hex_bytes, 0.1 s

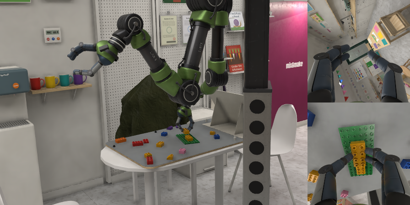R 174 623 2145, 3 100 0, 97 -3 22, 26, tips 0 -22 144, 12 22 146, -12 21 146. L -277 100 1213, -96 29 -2, 27 84 -47, 43, tips 0 30 145, 12 -29 146, -12 -29 146. Base. Camera 1422, -1 20 98, 100 4 0

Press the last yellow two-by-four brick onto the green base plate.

802805840800800800E99800800800800800800800800800800800800800800800A88800800800800800800800800800800800800
